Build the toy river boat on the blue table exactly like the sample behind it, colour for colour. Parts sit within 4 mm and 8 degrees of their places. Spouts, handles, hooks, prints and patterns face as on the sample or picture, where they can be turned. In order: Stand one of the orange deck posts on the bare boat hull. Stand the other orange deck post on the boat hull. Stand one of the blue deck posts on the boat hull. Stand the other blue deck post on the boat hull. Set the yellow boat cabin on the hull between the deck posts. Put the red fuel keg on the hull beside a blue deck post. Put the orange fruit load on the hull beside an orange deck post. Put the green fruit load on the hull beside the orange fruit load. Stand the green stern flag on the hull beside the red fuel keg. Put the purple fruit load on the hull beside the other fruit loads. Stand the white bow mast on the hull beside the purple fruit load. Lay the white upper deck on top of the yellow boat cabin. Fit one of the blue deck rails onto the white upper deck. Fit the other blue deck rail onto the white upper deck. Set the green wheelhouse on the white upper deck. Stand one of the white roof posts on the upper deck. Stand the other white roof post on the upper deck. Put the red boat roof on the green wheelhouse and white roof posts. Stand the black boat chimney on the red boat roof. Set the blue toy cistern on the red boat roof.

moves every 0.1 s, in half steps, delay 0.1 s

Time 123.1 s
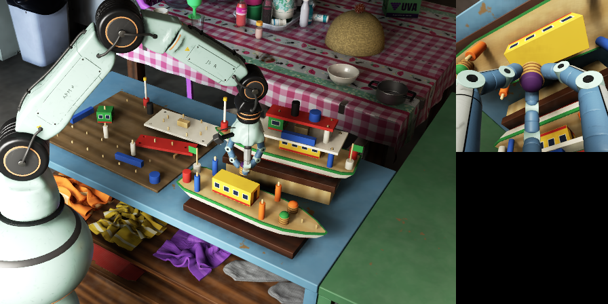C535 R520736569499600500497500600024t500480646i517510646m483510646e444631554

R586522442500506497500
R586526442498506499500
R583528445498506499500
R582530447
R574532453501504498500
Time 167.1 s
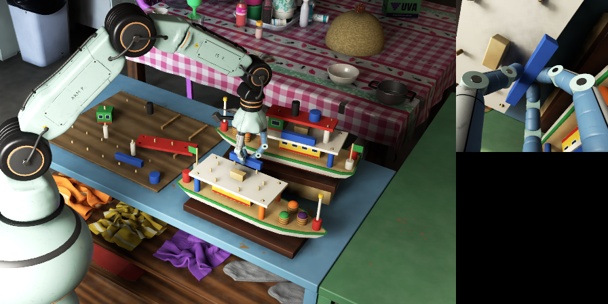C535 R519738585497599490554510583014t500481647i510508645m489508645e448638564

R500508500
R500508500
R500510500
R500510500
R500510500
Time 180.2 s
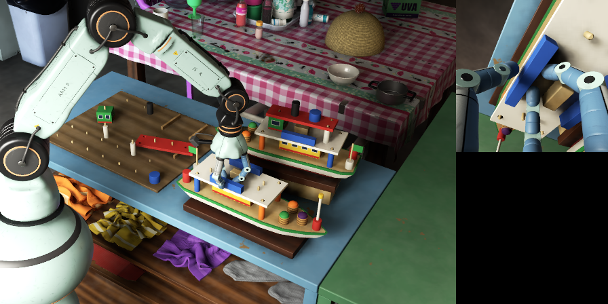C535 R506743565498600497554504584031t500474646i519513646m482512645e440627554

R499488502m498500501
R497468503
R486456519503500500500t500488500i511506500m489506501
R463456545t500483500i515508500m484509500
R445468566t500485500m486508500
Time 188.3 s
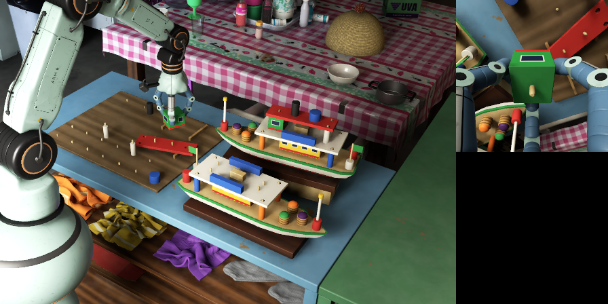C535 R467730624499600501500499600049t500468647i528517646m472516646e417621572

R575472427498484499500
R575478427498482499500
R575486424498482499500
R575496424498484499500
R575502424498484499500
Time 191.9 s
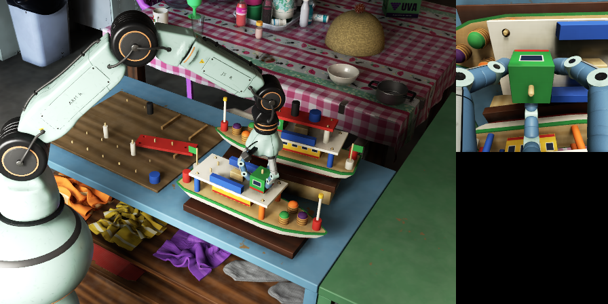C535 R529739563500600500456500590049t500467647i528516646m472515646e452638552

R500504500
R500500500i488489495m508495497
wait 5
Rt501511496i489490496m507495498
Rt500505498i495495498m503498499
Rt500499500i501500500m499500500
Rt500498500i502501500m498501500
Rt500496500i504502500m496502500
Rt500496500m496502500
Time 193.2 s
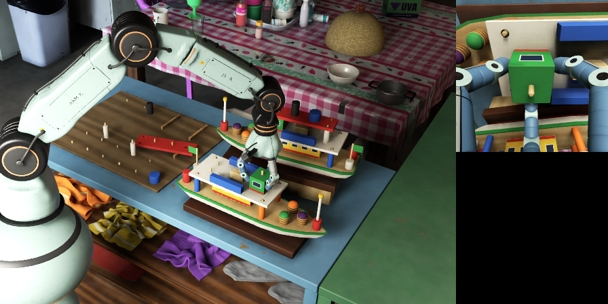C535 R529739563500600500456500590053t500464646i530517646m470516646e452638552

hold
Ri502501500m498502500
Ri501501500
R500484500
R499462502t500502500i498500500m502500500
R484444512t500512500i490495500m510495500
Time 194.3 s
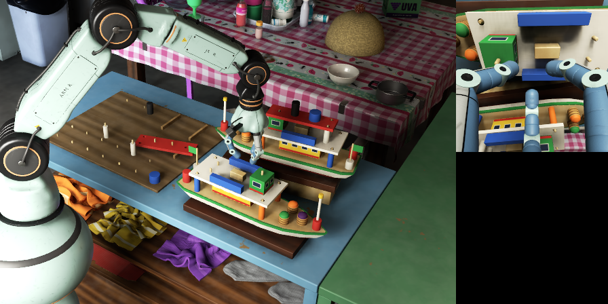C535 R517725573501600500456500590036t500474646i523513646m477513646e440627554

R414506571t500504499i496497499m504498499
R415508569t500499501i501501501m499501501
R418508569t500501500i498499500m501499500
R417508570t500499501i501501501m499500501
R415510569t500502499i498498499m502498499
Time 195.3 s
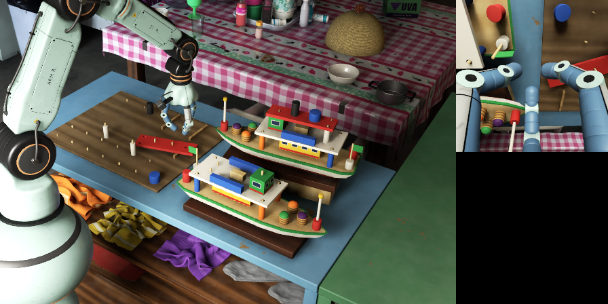C535 R470731611500600501456500590023t500480645i517509645m483510645e416618565

R419528567
R419528567
R419530567m499501500
R419530567
R419532567
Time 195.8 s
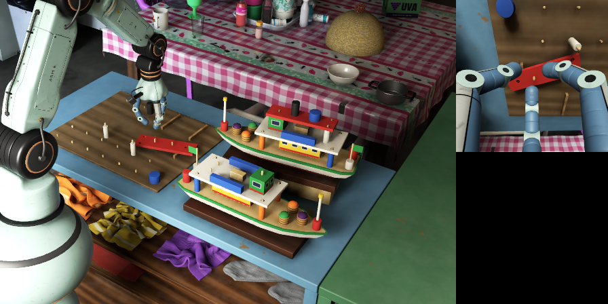C535 R447738629500600500456500590028t500478646i519511646m481511647e411620574

R419532567
R422534564
R421534566
R419534567
R422534564
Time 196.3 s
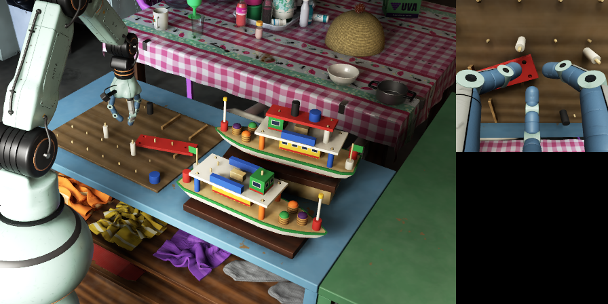C535 R425748648500600500456500590029t500478646i519511646m481511647e405626588

R430534558
R437530551
R452524540
R464520529
R480512517
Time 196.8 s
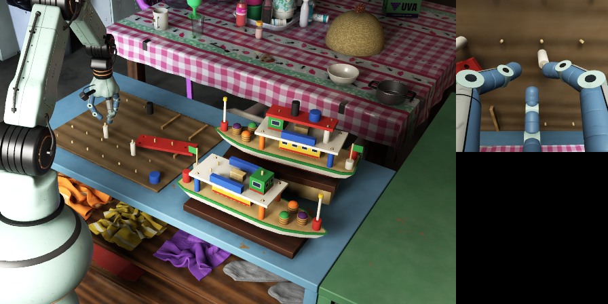C535 R407756663500600500456499590029t500478646i519511646m481511647e398634600

R493504508
hold
hold
R503516500
R502532501
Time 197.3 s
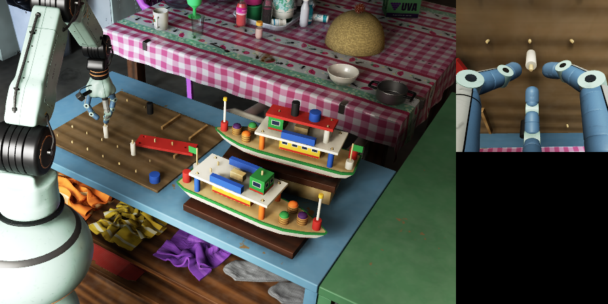C535 R404758665499600501456499590029t500478646i519511646m481511647e397636602

R502536501
R500534500
R500530500
R500524500
R500518500
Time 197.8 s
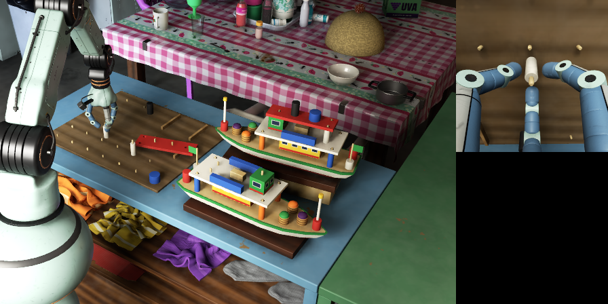C535 R404766665499600501456499590029t500478646i519511646m481511647e398641606

R500510500
R501506498
hold
hold
Rt500504500i497498500m505497499
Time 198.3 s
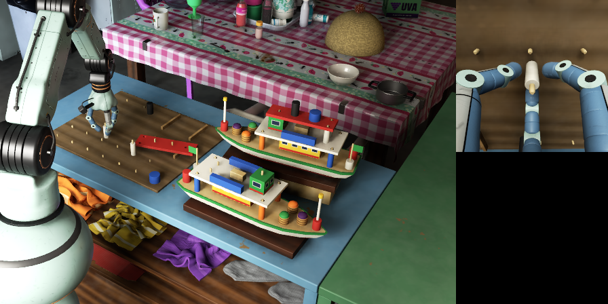C535 R404769665499600501456499590029t500478646i519511646m481511647e398642607

Rm505497499
Rt500505500i496498500m504497500
Rt500505500i496498500m504498500
Rt500504500i496498500m503498500
Rt500504500i496498500m504498500
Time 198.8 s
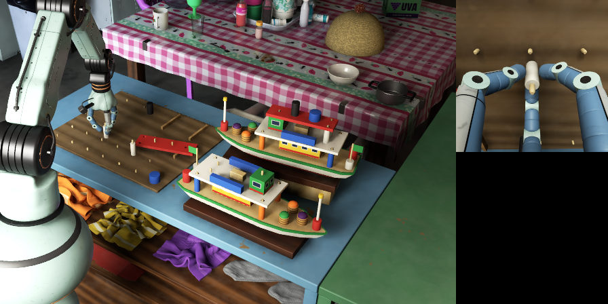C535 R404769665499600501456499590017t500484646i515509646m486508646e398642607

Rt500505500i496498500m504498500
Rt500501499i498499499m502499499
Rt500504497i494496496m506496496
Rt500507496i490494494m510494494
Rt500508496i490494494m510494494
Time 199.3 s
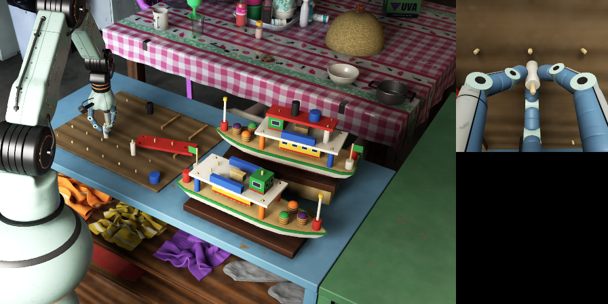C535 R404769665499600501456499590013t500486646i513508646m488507646e398642607

hold
hold
R503480497
R512460489
R532448472
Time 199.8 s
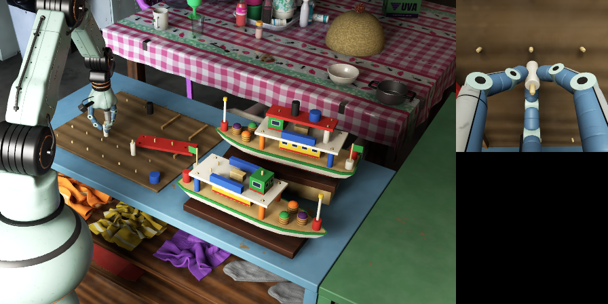C535 R405766665499600501456499590012t500486646i512507646m488506646e398641606

R554448457500498500500
R567450445
R573450439
R577450437
R575454439
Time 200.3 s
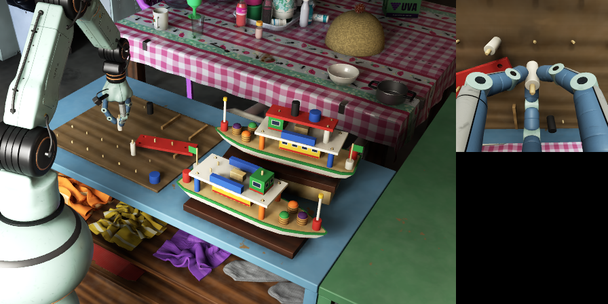C535 R421752651499600502455498589012t500486646i512507646m488506646e404630593

R575458439
R578456436
R578458436
R578460436
R578462438
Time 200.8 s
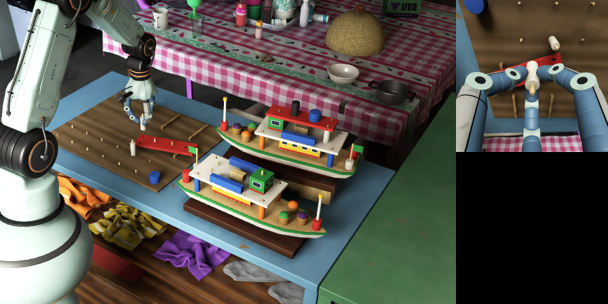C535 R443740634499600502455498589012t500486646i512507646m488506646e410621578

R580460437497498497500
R578462436
R579464434
R580466437
R581468435
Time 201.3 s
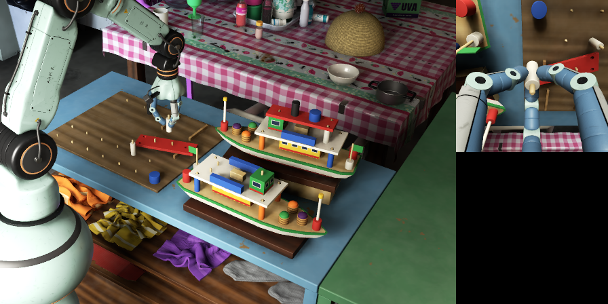C535 R465730616500600501454499589012t500486646i512507646m488506646e413618567

R581474435
R582484434
R581500433
R579514434
R571520443
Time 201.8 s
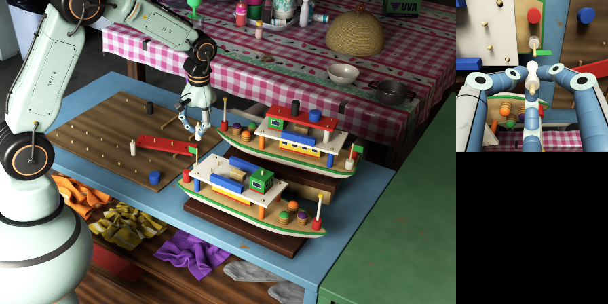C535 R487726598500600501454499589012t500486646i512507646m488506646e421619561

R561524452
R540526466
R523526480
R508516494
R501506498i492494496m510496495
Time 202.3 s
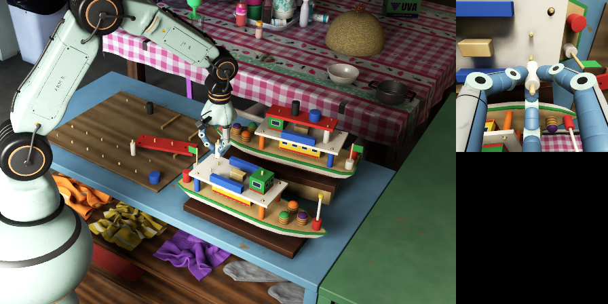C535 R499732588500600501454499589012t500486646i512507646m488506646e431623560

hold
hold
hold
R500504500
R498508499
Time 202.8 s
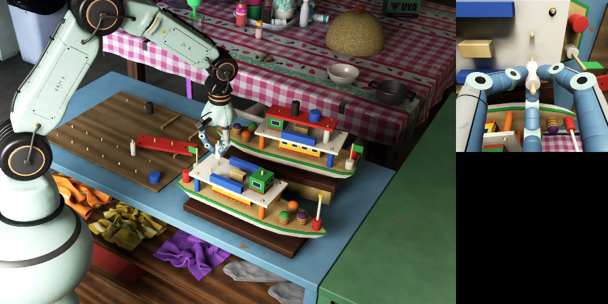C535 R499733588500600500454500589012t500486646i513507646m489507646e432624560

R498508499i490494495m509495495
R498506499
R500506500
R500506500
R500508500
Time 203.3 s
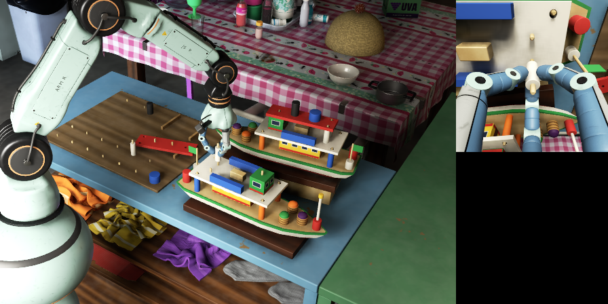C535 R499735588500600500454500589012t500486646i513507646m488507646e432624560

R500510500
R500510500
R500508500
R500508500
R500508500
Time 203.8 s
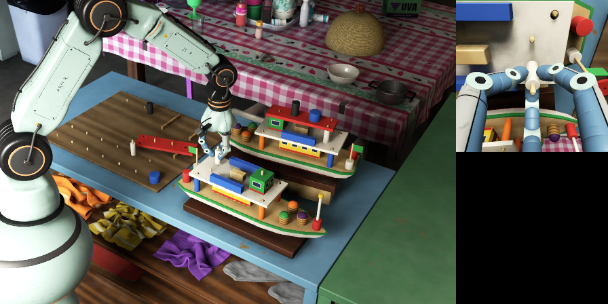C535 R499737588500600500454500589012t500486646i513507646m488507646e433625561

R500508500
R500508500
R500506500
hold
hold
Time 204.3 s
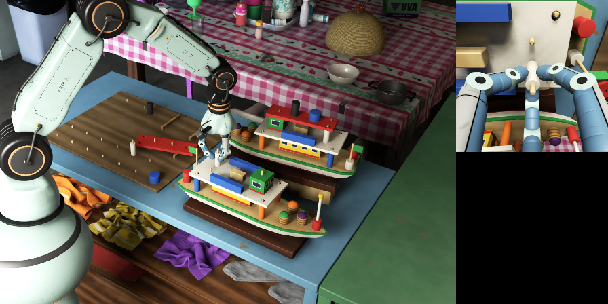C535 R499739588500600500454500589012t500486646i513507646m488507646e434625561

Rt500505497i493496496m507496496
Rt500502499i497499499m502498499
Rt500499500i501501500m499501500
Rt500497500i503502500m497502500
Rt500497500
hold
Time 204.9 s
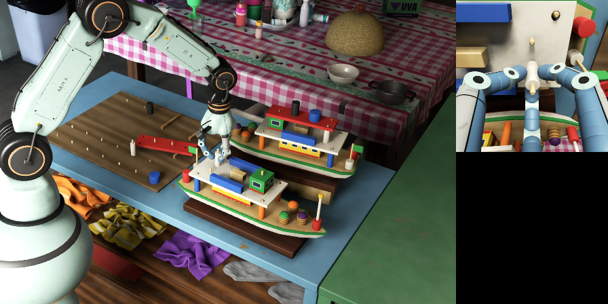C535 R499739587500600500454500589016t500484646i515508646m486508646e434625561

R500498500t500498500m498501500
R500480500i501501500
R499460502t500496501i503502501m496502501
R486442509502502501500m496502501
R470438522502506501500
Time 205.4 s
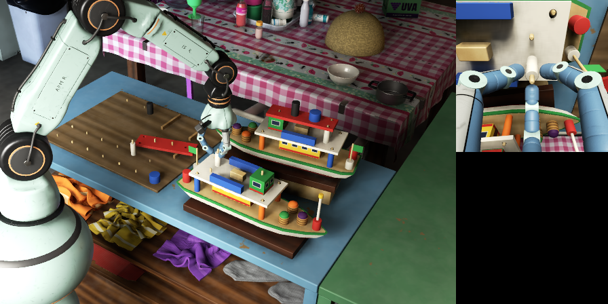C535 R499733588500600501454500589023t500480646i517510646m483510646e432624560

R449462540500512500500t500498500
R430494555499516502500t500499500
R423514560499516502500
R422524562500516500500
R423528560502518501500
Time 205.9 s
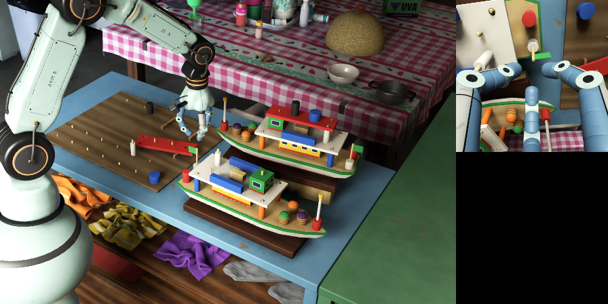C535 R482728601500600500466500594028t500478647i518511647m481511647e421619562

R423530557502518501500
R423534557502516501500
R426536557502516501500
R426540557502516501500i501500500
R427540556500516500500
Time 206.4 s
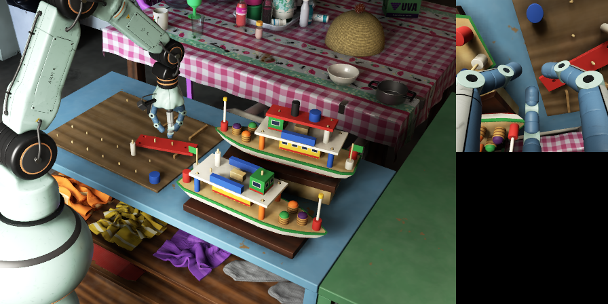C535 R460738617500600501482499598028t500478647i519511647m481511647e415619568

R429542557500516500500
R427544556502516501500
R428544554502516501500
R434544551502516501500
R442540545502514501500
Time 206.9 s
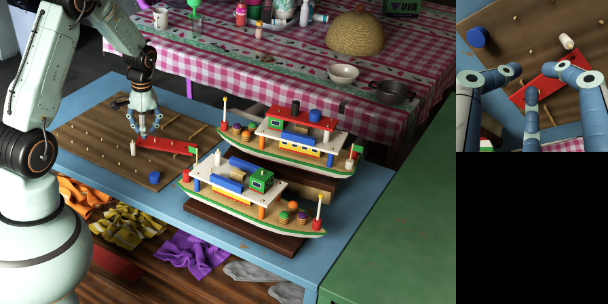C535 R440750632500600500497500600028t500478647i519511647m481511647e412623580

R450536539502510501500
R464528529502508501500
R474522520502506501500
R485512511
hold
